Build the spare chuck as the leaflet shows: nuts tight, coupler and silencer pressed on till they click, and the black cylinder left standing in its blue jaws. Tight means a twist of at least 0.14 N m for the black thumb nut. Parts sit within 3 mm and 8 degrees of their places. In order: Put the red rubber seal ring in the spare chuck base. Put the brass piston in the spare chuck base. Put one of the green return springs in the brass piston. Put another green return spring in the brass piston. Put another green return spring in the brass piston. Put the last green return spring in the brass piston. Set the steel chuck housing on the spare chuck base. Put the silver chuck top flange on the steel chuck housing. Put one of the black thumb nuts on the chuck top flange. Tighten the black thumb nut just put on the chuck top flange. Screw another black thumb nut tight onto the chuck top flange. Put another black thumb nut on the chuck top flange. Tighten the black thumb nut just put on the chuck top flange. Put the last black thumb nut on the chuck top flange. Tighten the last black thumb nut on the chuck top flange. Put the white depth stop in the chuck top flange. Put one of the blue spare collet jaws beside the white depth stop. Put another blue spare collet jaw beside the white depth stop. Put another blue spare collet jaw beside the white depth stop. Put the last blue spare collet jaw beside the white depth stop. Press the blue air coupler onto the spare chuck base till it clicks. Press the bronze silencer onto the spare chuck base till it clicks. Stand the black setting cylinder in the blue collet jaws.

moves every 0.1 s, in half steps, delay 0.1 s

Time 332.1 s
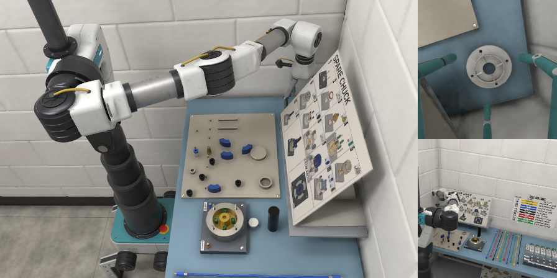C550 R555759500500600501576499565126t500431700i560535700m440535700e484666442

hold
hold
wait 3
R496498497
R495498496
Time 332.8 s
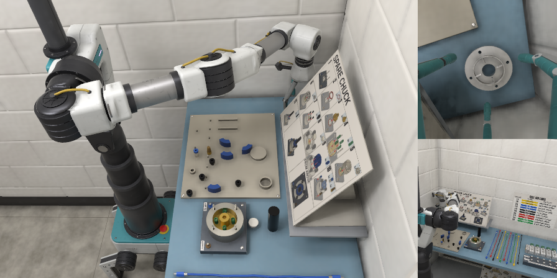C550 R555761500501600501576498565126t500431700i560535700m440535700e484668443

hold
hold
hold
R496500502
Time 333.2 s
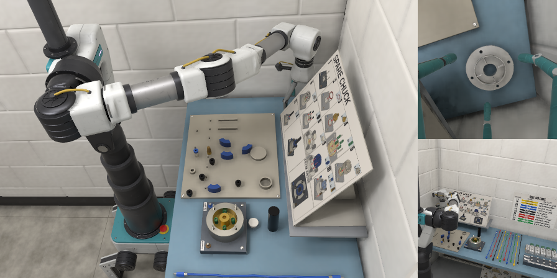C550 R555761500501600501576498564126t500431700i560535700m440535700e484668442

R496508502499502498500
R496520502
R496534502
R496542502e487532526
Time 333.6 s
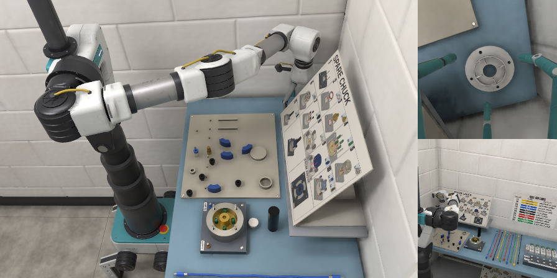C550 R555763500502600501577498564126t500431700i560535700m440535700e484669442

R496540502
R496532502499500498500
R496520500
hold
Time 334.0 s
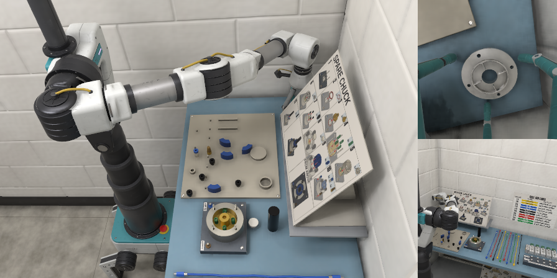C550 R555770500502600501577498564126t500431700i560535700m440535700e482673446

hold
hold
hold
Rt500505500i497498500m504498500
hold
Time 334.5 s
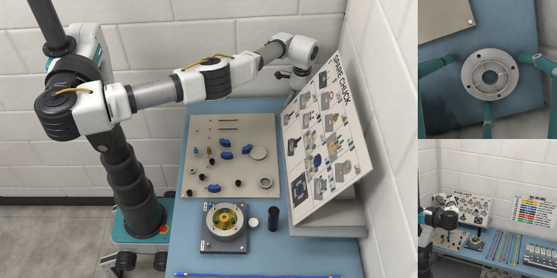C550 R555771500502600501577498564126t500431700i560535700m440535700e482674446

Rt500505500i497498500m504498500
Rt500505500i497498500m504497500
Rt500505500i497498500m504497500
Rt500505500i497498500m504497500
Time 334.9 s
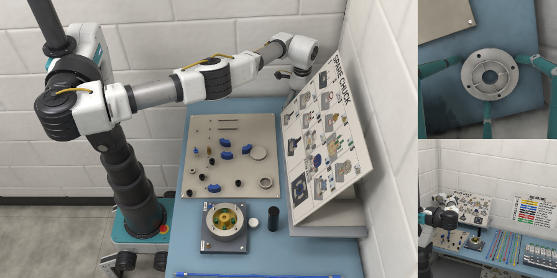C550 R555771500502600501577498564113t500439700i555532700m445532699e482674446

Rt500505500i497498500m500501500
Rt500505500i501500500m499500500
Rt500505500
Rt500505500
Rt500503500i496498500m505497500
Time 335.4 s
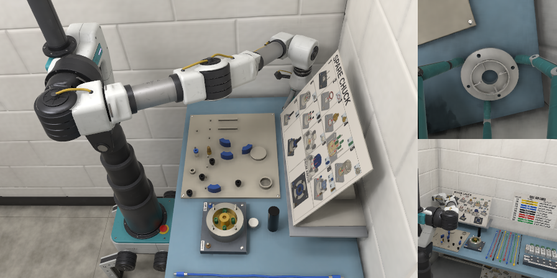C550 R555771500502600501577498564108t500446700i555532700m445532699e482674446

Rt500510499i485492500m515492500
Rt500518498i476486499m525486499
Rt500520497i473485498m527485498
R496488500i474485498
R495474496t500519498m527484498
R493448490
